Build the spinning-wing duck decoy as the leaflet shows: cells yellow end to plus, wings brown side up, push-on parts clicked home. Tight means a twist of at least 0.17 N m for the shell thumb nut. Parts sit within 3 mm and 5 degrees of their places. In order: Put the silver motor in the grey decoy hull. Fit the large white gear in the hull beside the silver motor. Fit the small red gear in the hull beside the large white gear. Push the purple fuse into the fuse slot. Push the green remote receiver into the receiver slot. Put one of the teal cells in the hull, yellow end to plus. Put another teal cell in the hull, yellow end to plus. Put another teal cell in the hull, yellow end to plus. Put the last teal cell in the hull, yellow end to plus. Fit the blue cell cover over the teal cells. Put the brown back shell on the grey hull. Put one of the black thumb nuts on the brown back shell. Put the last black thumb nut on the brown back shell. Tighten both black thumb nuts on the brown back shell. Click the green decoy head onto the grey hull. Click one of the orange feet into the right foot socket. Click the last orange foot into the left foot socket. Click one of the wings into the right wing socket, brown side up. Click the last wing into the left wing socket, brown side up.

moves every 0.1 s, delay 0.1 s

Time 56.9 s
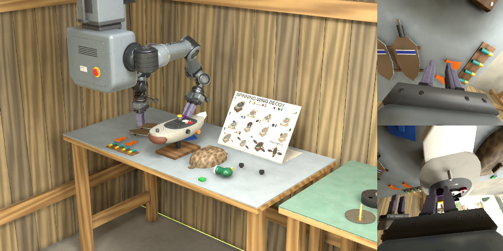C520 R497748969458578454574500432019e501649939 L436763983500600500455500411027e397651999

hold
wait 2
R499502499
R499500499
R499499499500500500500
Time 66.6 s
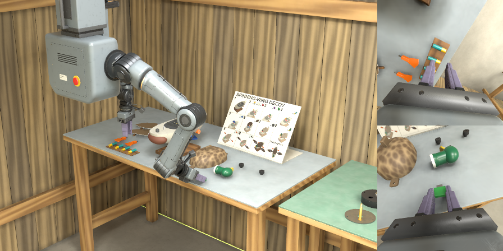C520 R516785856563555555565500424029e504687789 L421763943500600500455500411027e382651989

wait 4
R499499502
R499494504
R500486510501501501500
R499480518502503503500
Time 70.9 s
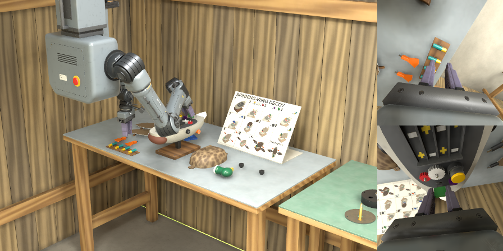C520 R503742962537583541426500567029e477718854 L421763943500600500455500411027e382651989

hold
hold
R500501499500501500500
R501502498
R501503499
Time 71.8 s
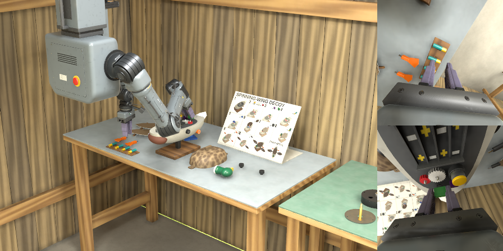C520 R503745962537583541426500567029e478718853 L421763943500600500455500411027e382651989

R500504500
hold
hold
hold
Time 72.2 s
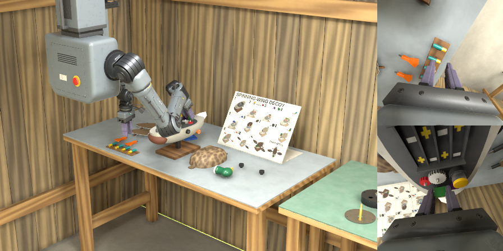C520 R503746962537583541426500567029e478718853 L421763943500600500455500411027e382651989

hold
R500503500
R500505500
R501505500
R501507499
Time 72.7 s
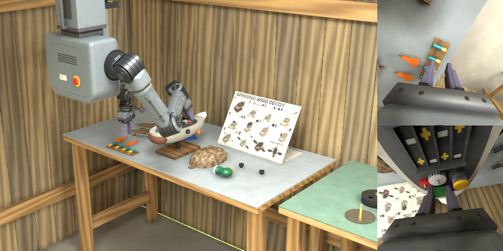C520 R503746962537583541426500567029e479718853 L421763943500600500455500411027e382651989

R501509499
R501511499
R501512499
hold
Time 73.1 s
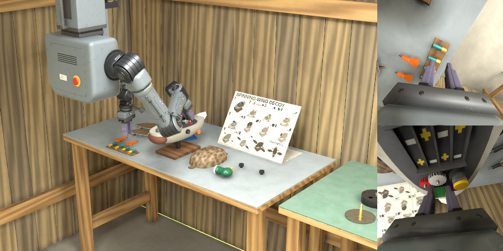C520 R503747962537583542426500567029e480717852 L421763943500600500455500411027e382651989

hold
R501510500
R501507500
R501504500
R501500500
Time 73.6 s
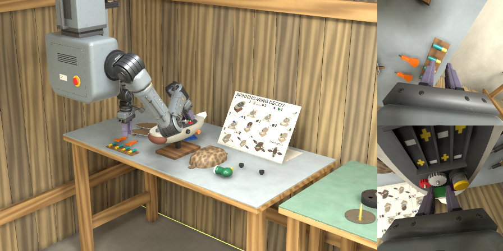C520 R503747962537583542426499567029e480718852 L421763943500600500455500411027e382651989

R501497500
R501496500
hold
hold
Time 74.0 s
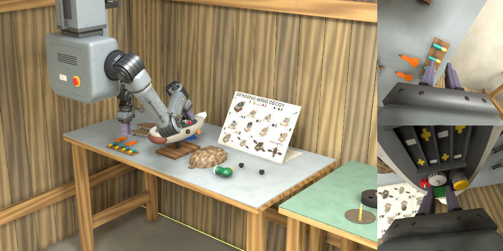C520 R503747962537584541426500567029e479718853 L421763943500600500455500411027e382651989

R500496500499500500510 L502499500500492500500
R501496500499500500504 L504498500500483500500
R501496500500500499500 L504501500500475500500
L504504499500469500538
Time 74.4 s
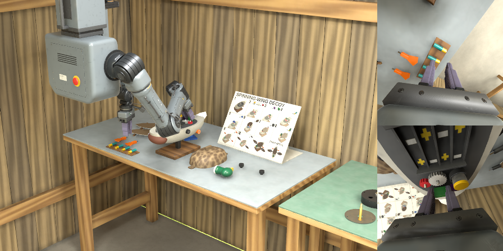C520 R503747962536584540426500567029e478718853 L421762943500600500466500406027e381651989

L504505499500466500500
L504504500500465500500
L502504499500466500500e499509499
L502504500500468500500e499508499
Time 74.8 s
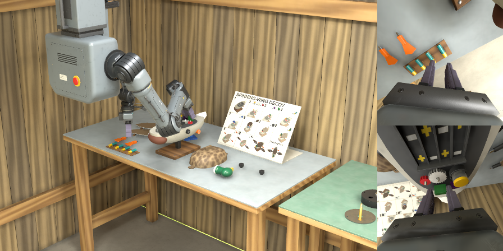C520 R503745962537584541426500567033e478718853 L423764943500600500516500401033e380656989

Re506496503 L502503500500480499500e499505500
R499501500e512492505
Re513490506
Re513489506
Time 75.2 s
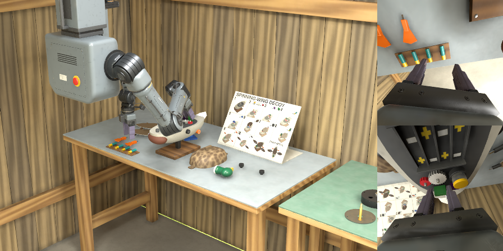C520 R503746962537583541426500567033e481716854 L424765943500600500546500411065e380658989

R500500500e514487507
Re516486507
Re517484507
Re518482507
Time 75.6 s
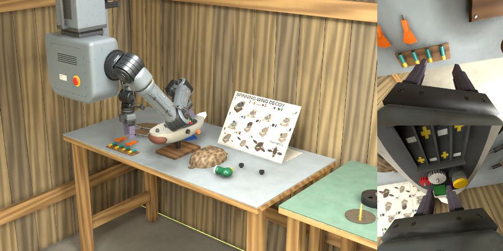C520 R503746962538583541426500567033e488710856 L424765943500600500545500411065e380658989

Re519480507
Re519478507
R500500500e519476507
Re519474507
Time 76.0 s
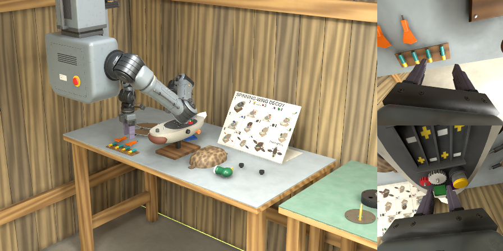C520 R503746962538583541426500567033e497701859 L424765943500600500545500411065e380658989

Re518473507
Re517472508
Re515471508
Re513470509
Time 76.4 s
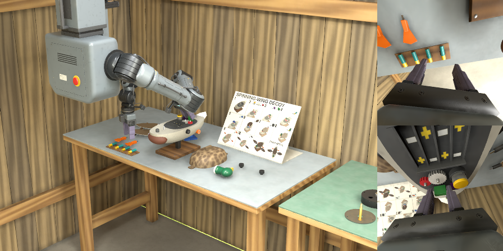C520 R503746962537583541426500567033e505690862 L424765943500600500545500411065e380658989

Re511471509
Re510469510
R499496499e507472509 L500500500500494500500
R498488497e505482504 L501502500500480500500
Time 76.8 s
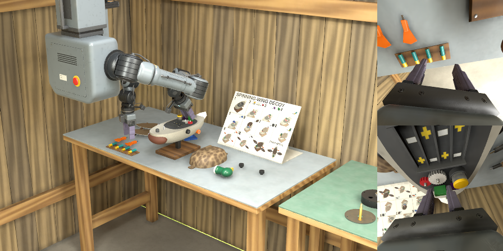C520 R503746962537583541426500567033e510676866 L424765943500600500545500411065e380658989

R496482495e503490501 L502504499500470500500
R496480495e503490501 L502504499500466500500
R500482494e505486499 L502503500500465500500
R509489487 L502504500500465500500
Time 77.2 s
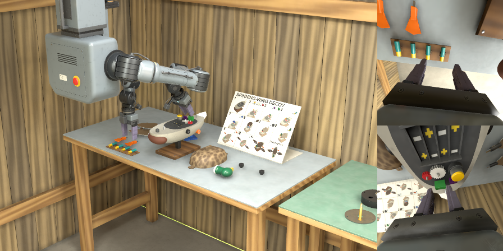C520 R502739960537583541426500567033e512670867 L424766943500600500576500435065e379662989

R519495477 L502504499500466500500
R528500467 L501504499500466500500
R533502461499500501500 L502504499500466500500
R534503459496500504500e515492456 L502505499500465500500
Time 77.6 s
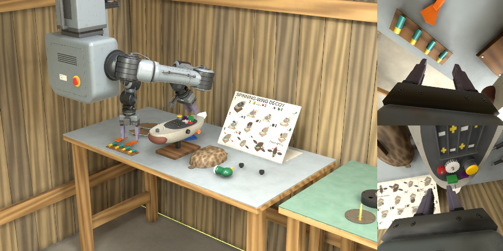C520 R509736950537584541426500567033e518667857 L425768943500600500599500483065e378666988

R534504459493500507500e511488463 L502505500500465500500
R533505458490500509500 L502505500500466500500
R532507457488500511500 L501505500500466500500
R532507457487500512500 L501505500500466500500e498508498
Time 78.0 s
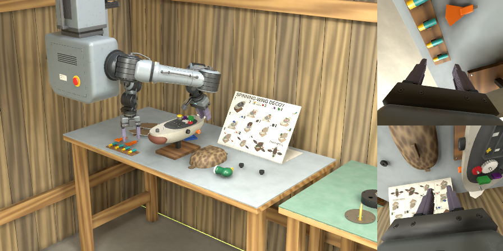C520 R524738932529590532426500567033e523663839 L426770942500600500593500536065e376671987

R532507457486500513500e504485489 L501506500500469500500e500507497
R531507457486500512500e504476496 L502506499500478500500
R532507457488501511500e503479498 L501505499500487500500
R533508457489501510500e501485498 L500503500
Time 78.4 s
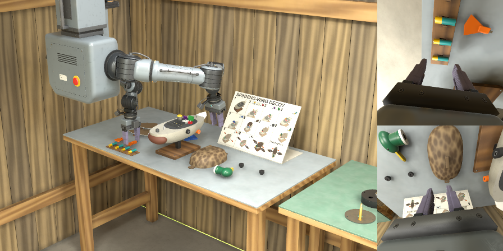C520 R538741912511599512426500567033e525657833 L427773942500600500568500573065e376675986

R529509462492500507500e502488501
R521508474496500503500e501491498
R513507484498500501500
R506504493 L500500500
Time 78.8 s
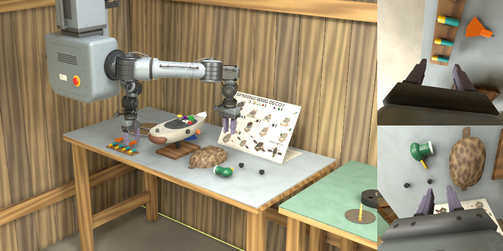C520 R552745896500600500426500568033e525651832 L427774942500600500565500576065e376675986

hold
hold
L501513501
L501525501
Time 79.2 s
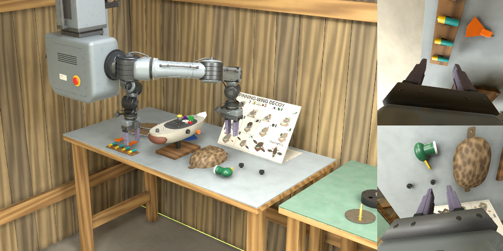C520 R552746895500600500426500567033e525651832 L427774942500600500565500576065e376675986

L499523500
L500515500
L500509500
L500504500
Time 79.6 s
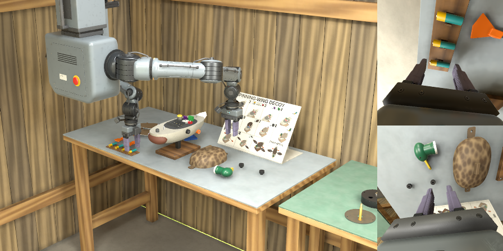C520 R552746895500600500426500567033e525651832 L427783942500600500565500576065e376680984

hold
hold
L500500500500500500460
L500500500500500500460
L500500500500500500460
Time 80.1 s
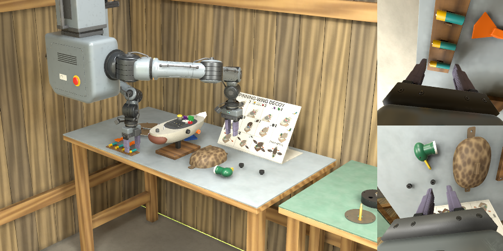C520 R552746895500600500426500567033e525651832 L427784942500600500565500576065e376681984

L500500500500500500460
L500500500500500500460
L500500500500500500490
L500500500500500500490
L500500500500500500490
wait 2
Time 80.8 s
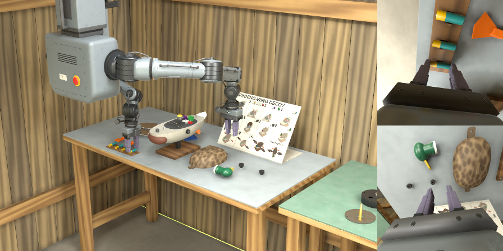C520 R552746895500600500426500567033e525651832 L427784942500600500565500576048e376681984

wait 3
L500497500
L500491500500501500500
L501482500500504500500
L501474500500508500500
